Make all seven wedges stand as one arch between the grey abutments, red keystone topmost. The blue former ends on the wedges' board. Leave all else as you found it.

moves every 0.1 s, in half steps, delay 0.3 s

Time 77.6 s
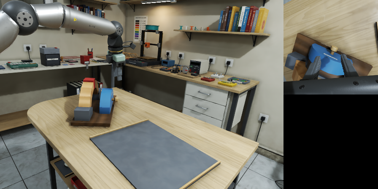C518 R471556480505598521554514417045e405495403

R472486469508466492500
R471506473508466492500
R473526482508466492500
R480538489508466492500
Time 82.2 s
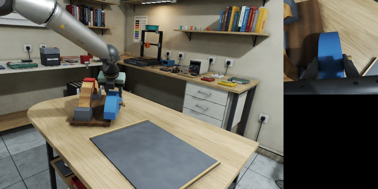C518 R471574460503586550600500493050e410484372

R550494407500514500500
R550498407500512500500
R547500410498512500500
R543506418498514500500
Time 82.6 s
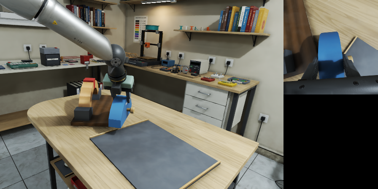C518 R484572436509586549598500482050e410482362

R537510426500514500500
R533516438500512500500
R528522451500512500500
R520530468500510500500
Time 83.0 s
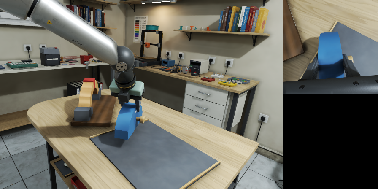C518 R494572416514587548596500472050e411483355

R511532478500508500500
R505526489
R501518496500502500500
R500510500
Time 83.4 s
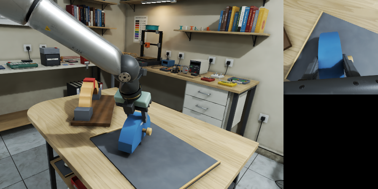C518 R500577405518587546593500463050e414485351

R500504500500500500530
hold
R498500500500500500500
hold
